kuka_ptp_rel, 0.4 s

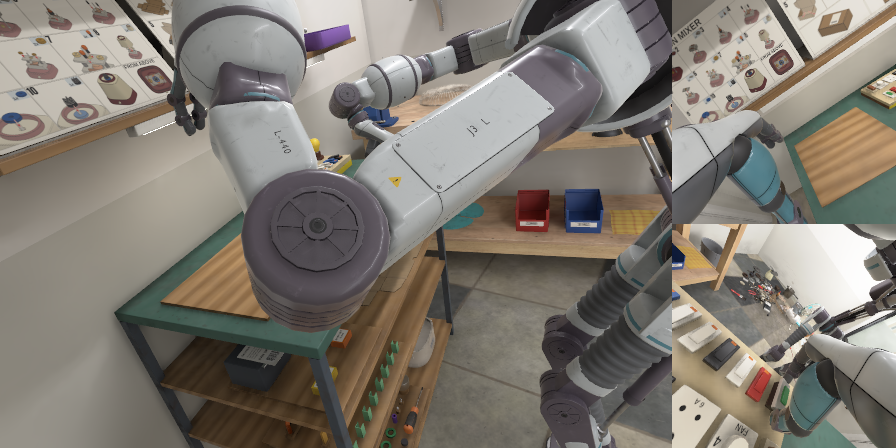R joints 97 52 -84 104 112 -99 -134, 566 -214 935, 5 24 -97, -100 -4 -6, 31, tips 22 22 153, 22 91 155, 9 56 79. L joints 87 62 -28 123 70 -105 44, 610 331 1272, 0 0 -100, -100 0 0, 119, tips 22 14 152, 30 -130 154, 6 -130 154. Torso joints 481. Base. Camera 107 879 1385, 47 -77 -44, -88 -42 -20

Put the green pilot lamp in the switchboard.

R: PTP_REL {A1 0.71, A2 -0.17, A3 -1.29, A4 0.66, A5 0.03, A6 1.15, A7 0.51}
R: GRIP(15.6)
R: SET_thumb({thumb_x 0.8, thumb_y 1.5, thumb_z -0.8})
L: PTP_REL {A1 0.17, A2 0.02, A3 0.11, A4 -0.08, A5 0.09, A6 -0.06, A7 -0.08}
SET_torso({t1 -1.1})
